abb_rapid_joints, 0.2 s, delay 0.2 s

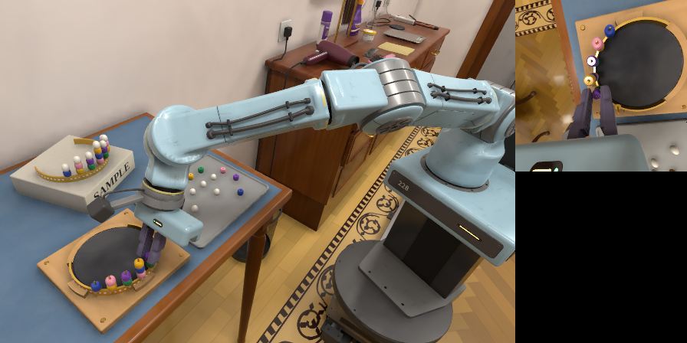R joints 0 72 -36 42 -103 -68 -38, 831 -102 845, 39 17 -91, 40 -92 0, 13. Torso joints 477. Camera 905 257 1289, -49 -62 -61, -83 55 10
MoveAbsJ [0.1,72.4,-36.2,41.8,-103.5,-68.1,-38.1], vmax, fine, tool0;
g_MoveTo 12.8;
Set_torso [477.1];

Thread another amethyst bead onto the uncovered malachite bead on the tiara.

MoveAbsJ [0.0,72.5,-36.2,42.3,-103.4,-67.7,-38.7], vmax, fine, tool0;
g_MoveTo 7.2;
